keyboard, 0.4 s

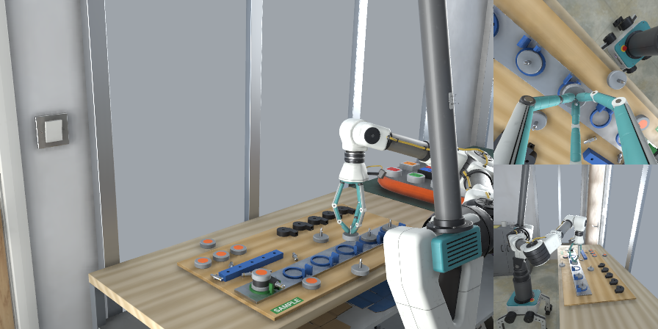R 318 649 1561, 0 99 -12, -58 -10 -81, 4, tips 0 -8 199, 6 4 199, -8 5 199. Base. Camera 742, 0 28 96, 100 -1 0

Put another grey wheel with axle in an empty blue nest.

> a4 f6 w3 x4
